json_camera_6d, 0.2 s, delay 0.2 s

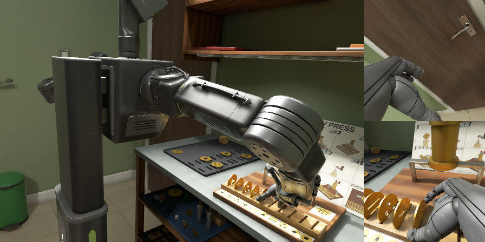R 270 242 787, -50 54 68, 76 -12 64, 33, tips 13 8 104, 13 70 105, 6 38 53, -8 36 47, -18 35 43. L -345 -214 1391, 11 85 52, -46 51 -73, 81, tips 13 10 103, 18 -89 104, 3 -90 105, -11 -90 102, -24 -88 86. Base. Camera 1304, 6 -97 -24
{"right": {"position": [0.270, 0.242, 0.787], "rotation": [-0.428, -0.832, 0.352, 0.756, -0.116, 0.645], "gripper": 0.033, "thumb": [0.013, 0.008, 0.104], "index": [0.013, 0.070, 0.105], "middle": [0.006, 0.038, 0.053], "ring": [-0.008, 0.036, 0.047], "little": [-0.018, 0.035, 0.043]}, "left": {"position": [-0.345, -0.214, 1.391], "rotation": [0.883, 0.160, -0.442, -0.458, 0.505, -0.731], "gripper": 0.081, "thumb": [0.013, 0.010, 0.103], "index": [0.018, -0.089, 0.104], "middle": [0.003, -0.090, 0.105], "ring": [-0.011, -0.090, 0.102], "little": [-0.024, -0.088, 0.086]}, "base": [0.000, 0.000, 0.000]}

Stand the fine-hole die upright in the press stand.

{"right": {"position": [0.270, 0.237, 0.786], "rotation": [-0.428, -0.832, 0.352, 0.756, -0.116, 0.645], "gripper": 0.038, "thumb": [0.013, 0.005, 0.104], "index": [0.013, 0.073, 0.105], "middle": [0.006, 0.038, 0.052], "ring": [-0.008, 0.035, 0.047], "little": [-0.018, 0.035, 0.043]}, "left": {"position": [-0.345, -0.214, 1.391], "rotation": [0.883, 0.160, -0.442, -0.458, 0.505, -0.732], "gripper": 0.081, "thumb": [0.013, 0.010, 0.103], "index": [0.018, -0.089, 0.104], "middle": [0.003, -0.090, 0.105], "ring": [-0.011, -0.090, 0.102], "little": [-0.024, -0.088, 0.086]}, "base": [0.000, 0.000, 0.000]}
